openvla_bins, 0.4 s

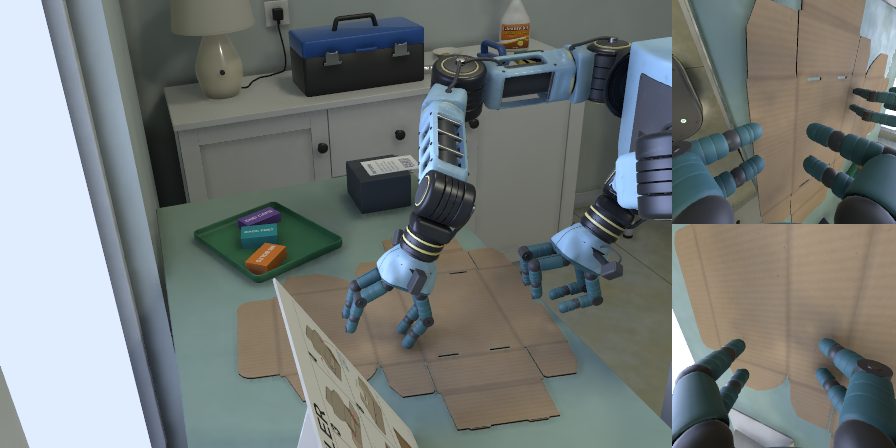R 66 152 1051, -38 85 37, 92 28 28, 76, tips 19 -48 131, 19 44 131, -19 44 131, -19 -48 131. L 314 118 1080, -52 79 33, -84 -42 -34, 38, tips 19 27 112, 19 -27 111, -19 -27 111, -19 27 111. Base. Camera 661, -6 -88 -46

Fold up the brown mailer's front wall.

128 128 128 128 128 128 192 128 128 128 128 130 128 128 131 127 128 128 128 133 142 130 128 128 128 87 128 128 128 128 128 128 128 128 128 128 128 128 128 128 128
